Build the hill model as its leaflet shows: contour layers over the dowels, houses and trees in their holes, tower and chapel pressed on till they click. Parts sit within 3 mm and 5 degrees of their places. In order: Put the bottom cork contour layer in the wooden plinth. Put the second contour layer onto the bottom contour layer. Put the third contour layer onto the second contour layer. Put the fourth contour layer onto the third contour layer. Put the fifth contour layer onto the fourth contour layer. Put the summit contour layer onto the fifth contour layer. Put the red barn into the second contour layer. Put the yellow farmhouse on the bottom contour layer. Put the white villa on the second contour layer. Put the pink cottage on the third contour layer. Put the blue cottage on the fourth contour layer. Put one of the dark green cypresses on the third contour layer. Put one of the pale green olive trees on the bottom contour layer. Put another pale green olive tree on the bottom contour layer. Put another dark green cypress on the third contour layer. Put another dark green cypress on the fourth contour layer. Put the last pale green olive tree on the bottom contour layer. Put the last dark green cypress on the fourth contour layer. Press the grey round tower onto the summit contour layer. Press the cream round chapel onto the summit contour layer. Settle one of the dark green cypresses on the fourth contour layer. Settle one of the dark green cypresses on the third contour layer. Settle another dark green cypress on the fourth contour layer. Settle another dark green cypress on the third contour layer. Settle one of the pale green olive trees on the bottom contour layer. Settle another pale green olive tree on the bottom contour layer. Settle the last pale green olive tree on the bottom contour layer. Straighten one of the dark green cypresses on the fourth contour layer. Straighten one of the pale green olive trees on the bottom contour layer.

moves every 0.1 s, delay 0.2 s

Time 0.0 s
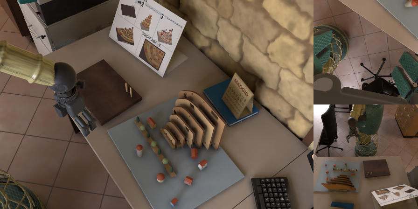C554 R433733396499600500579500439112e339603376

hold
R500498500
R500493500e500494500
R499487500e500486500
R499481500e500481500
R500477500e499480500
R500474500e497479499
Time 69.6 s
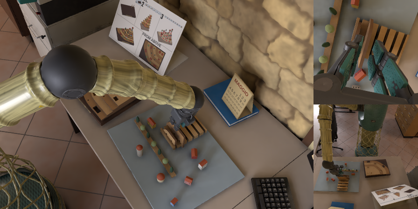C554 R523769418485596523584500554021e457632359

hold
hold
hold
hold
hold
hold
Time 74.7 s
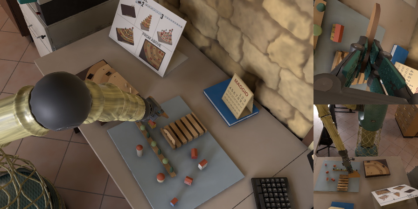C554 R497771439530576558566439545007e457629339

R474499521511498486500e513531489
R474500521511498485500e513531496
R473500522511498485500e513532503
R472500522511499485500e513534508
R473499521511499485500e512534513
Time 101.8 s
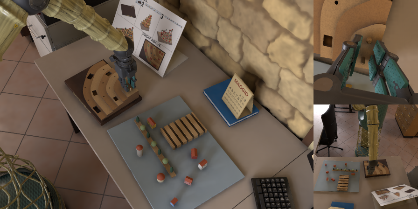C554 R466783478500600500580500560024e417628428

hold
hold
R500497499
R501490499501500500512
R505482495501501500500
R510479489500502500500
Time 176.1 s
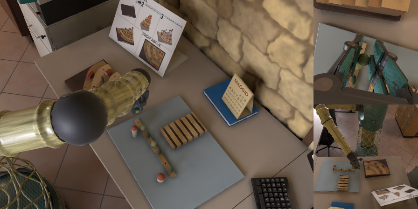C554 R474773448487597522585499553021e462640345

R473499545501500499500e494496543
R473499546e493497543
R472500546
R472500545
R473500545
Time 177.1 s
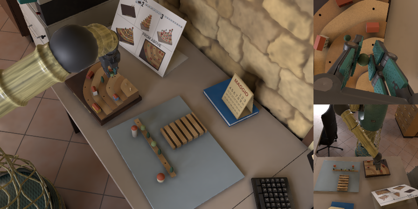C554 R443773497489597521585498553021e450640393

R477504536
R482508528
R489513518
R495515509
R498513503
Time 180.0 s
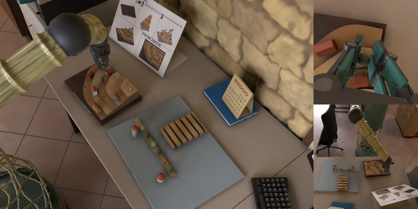C554 R432786516489597522585498553021e442651413

R500501500500500500500
hold
hold
hold
hold
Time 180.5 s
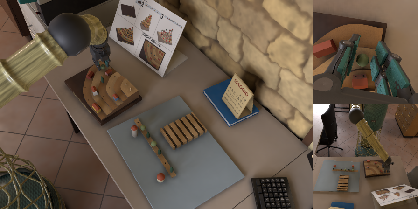C554 R432787516489597522585497553032e442651414

hold
R498500500500500496500
R496500500500500492500
R495498500501500490500e473475521
R496499500501500491500
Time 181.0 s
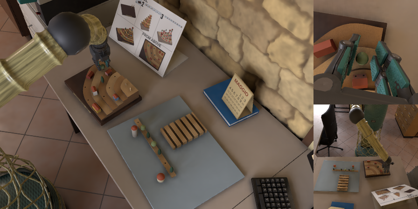C554 R431787516495597522584492553032e437646418

R499500499500500495500
R500500499
hold
R500500500500500500468
hold
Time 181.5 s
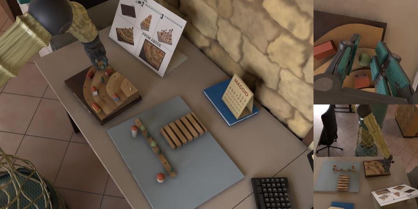C554 R430787516503597523583485553032e430640423

R499500500
hold
hold
R500500500500500503500
R502500500500500506500
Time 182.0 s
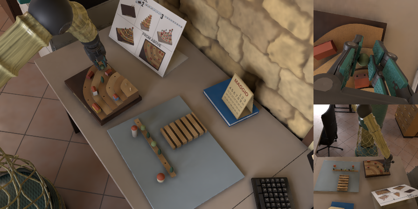C554 R430787516503597523583485553021e430640423

R503500500500500508500
R503500500500500508500
R503500500500500508500
R502500500500500507500
R502500500501500504500
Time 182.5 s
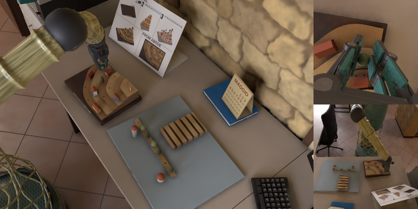C554 R431787516490597522585497553021e442650413

R501501500501500502510
R499501500500500500500
hold
hold
R500499500
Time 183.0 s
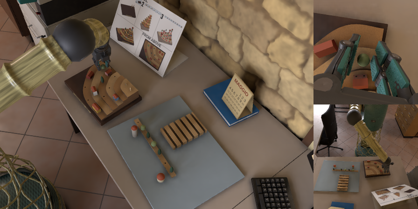C554 R432787516486597522585500553032e445653411

hold
hold
R500496500
R500491500
R501485499
R502481497500500500504
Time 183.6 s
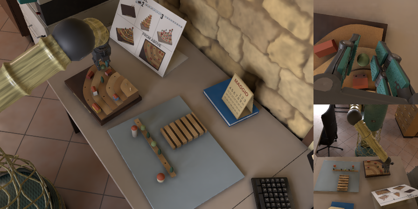C554 R432786516486597522585500553032e445652411

R506480490
R511481482499500500500
R516482472
R521484464499500499500e512485466
R524487459498500499500
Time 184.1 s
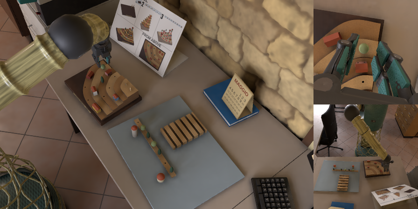C554 R437775508487597522585500553036e447643401

R526490457
R526493457498500500500
R527496456
R527498456498500499500e511496462
R526500455
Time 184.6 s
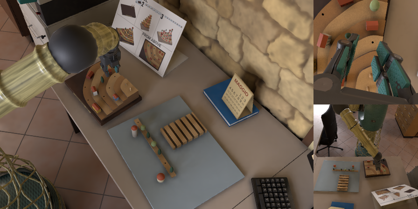C554 R450770487488597520585500553036e454636380

R527501455498500499500
R526500456498500499500
R527499455498500499500e506499462
R527500455498500499500e506502461
R527500455498500499500
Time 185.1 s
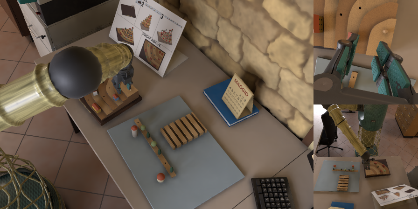C554 R467769460490598517585499553036e458635359

R526500456498500499500
R526500456498500499500
R526500457498500499500e502505464
R526502458498500499500
R523506461498500500500
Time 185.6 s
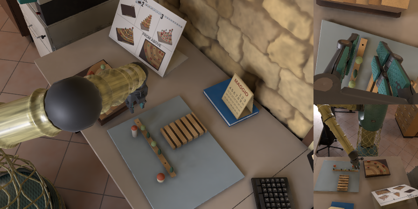C554 R482770435492599514585499553036e460636338

R520511467498500500500
R517516472498500499500
R514520476
R513522477499500499500e504515489
R512521479
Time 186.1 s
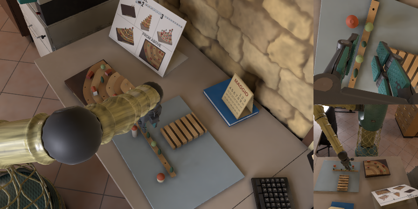C554 R492776419492599512585500553036e461641327

R511519482499500499500
R508514486
R505510490
R503505495
hold
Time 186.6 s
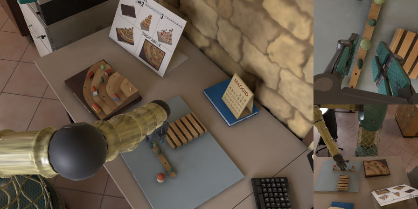C554 R499786408493599511585500553036e463647322

hold
hold
hold
R500502500500500500496
R500504500
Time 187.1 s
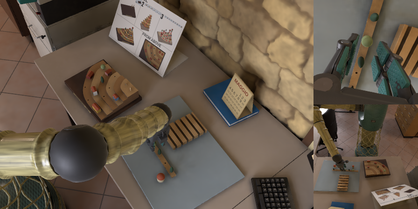C554 R499787408494599511585500553036e463648323

R499506500
R499509500
R499511501
R499511501
R500509500
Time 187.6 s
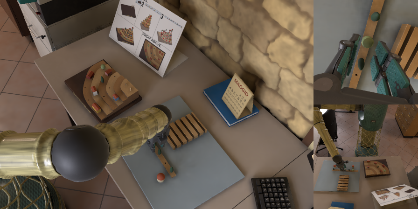C554 R499790408493599511585500553032e464650324

R500506500
R499503500
hold
hold
R500499500500500500468
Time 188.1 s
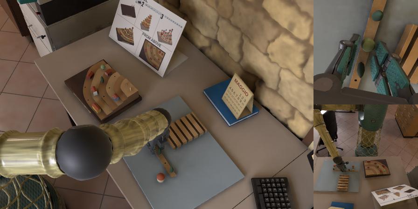C554 R499794408493599511585500553032e465652325

hold
hold
hold
hold
R500496501
R500492500
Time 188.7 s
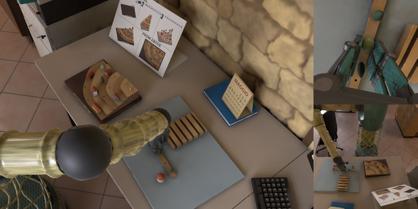C554 R499794408493599511585500553021e465652325

R499488500e498495495
R499487501e498495495
R499492501e498495497
Re500500500
R500500500
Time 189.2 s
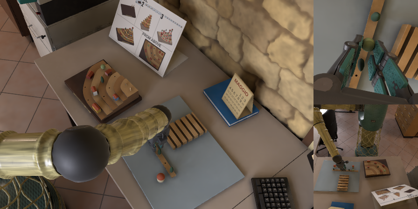C554 R499789408494599511585500553021e464649323

hold
R499499501
R494494504500502500500
R488488509500504500500
R481480514499507500500
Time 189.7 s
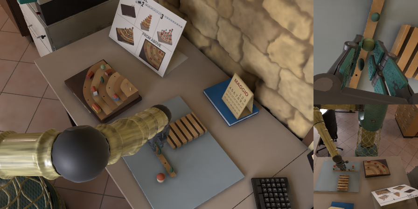C554 R498788409493599511585500552021e464648323

R474474519499510500500
R470473522499511500500e489469517
R467476524500512500500e489471521
R464483526500513500500e488470530
R462489528500514500500e487472538
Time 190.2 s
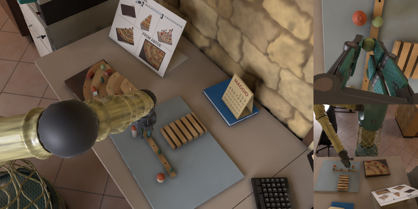C554 R482775420497599512595499533021e458632332

R460494530499515501500
R459497530499515501500
R460500529500515500500
R460500529500515500500
R459499530500515500500
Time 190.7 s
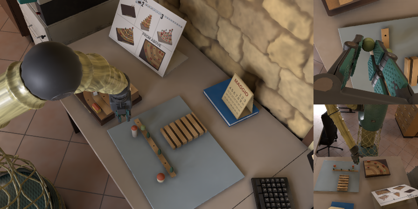C554 R462773434500599511600500507021e448617360

R458499530500515500500e468481559
R459500530500515500500e466485556
R460501529500515500500e462488555
R463504527500514501500e462492552
R466506525500513501500e465497548
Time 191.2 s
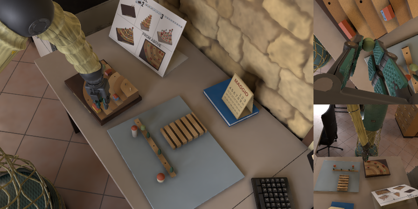C554 R437774451503599510597499475021e428607393

R471512521500511500500e470503544
R475517517500509500500
R478518516501508500500
R482517514501507500500
R486513510500505500500
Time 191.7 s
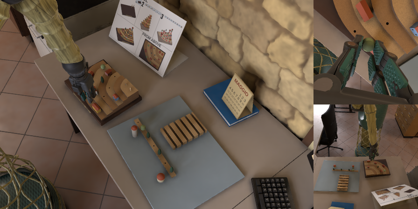C554 R422782462505599509590499457021e411609417

R491509506500503500500
R495505503
hold
hold
hold
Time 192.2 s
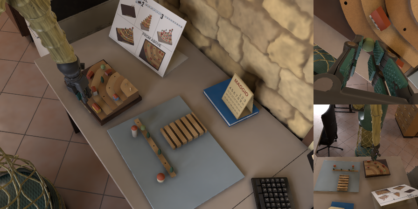C554 R418785464505599509588499453021e405612425

R500501500
R500503500
R501505499
R501505499
R500505500
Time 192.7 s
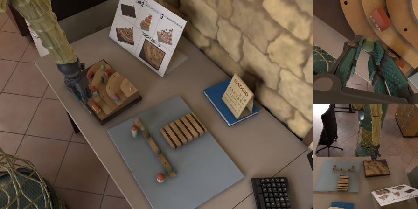C554 R418786464505599509588499453021e406614425

R500505500
R500505499
R500505500
R500505500
R499504500500500500510
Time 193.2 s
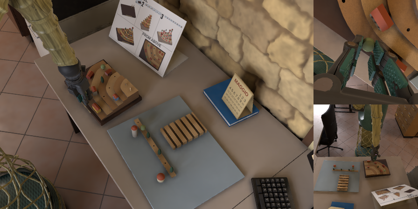C554 R419789464505599509588499453021e406616427

hold
hold
hold
hold
hold
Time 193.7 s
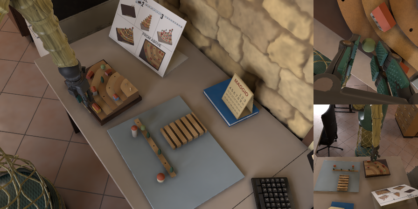C554 R418790464505599509588499453032e405617428

hold
R500496500
R500491500
R501485500
R502481498500500500495
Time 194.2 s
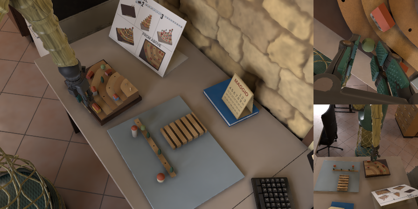C554 R419788464505599509588499453032e405615427

R509481493500501500500
R517483488500502500500
R527487481501502499500
R535491474502503499500
R540494471502504499500
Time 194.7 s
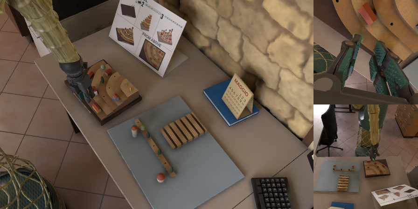C554 R428779457507599510587499451027e410608416

R543496469501504499500
R543498469501504498500
R543499468502504498500
R543499469502504498500
R543499469502504498500e527504461
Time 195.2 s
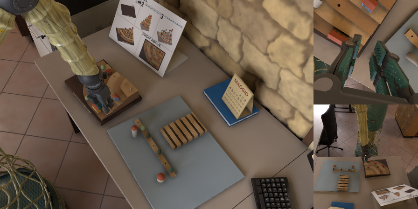C554 R452777440510599513583499444027e424607398

R544499469502504498500e526506459
R543500469502504499500e523506461
R542500469501504499500e521508461
R543500469501504498500e520508459
R542501469502503498500e519510459
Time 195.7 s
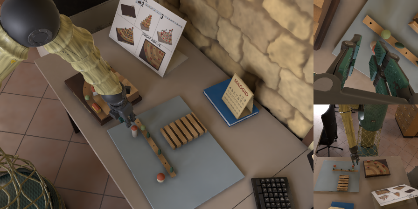C554 R477777424513598516579500438027e439611375

R540501470502503498500e517511461
R537503473502504498500
R533505476
R528506480501503499500
R524507483501503499500
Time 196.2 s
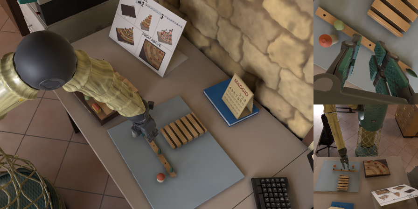C554 R498779409516597518575500434027e450618353

R518506487
R512504492500501499500
R506501496
R501500499
hold
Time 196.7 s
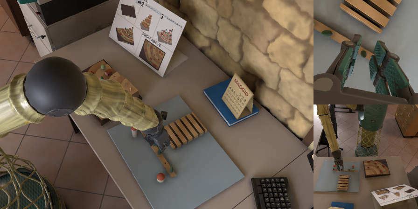C554 R505781404517597519573500432027e453623345

hold
R500502500500500500496
R500504501
R500508501
R500511500
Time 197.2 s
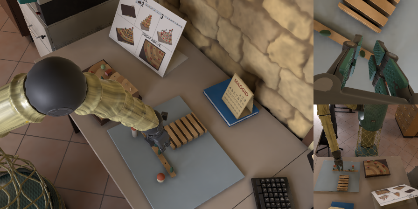C554 R505783404517597519573500432023e454624346

R500512500
R500512500
R499513500
R499513500
R500510501
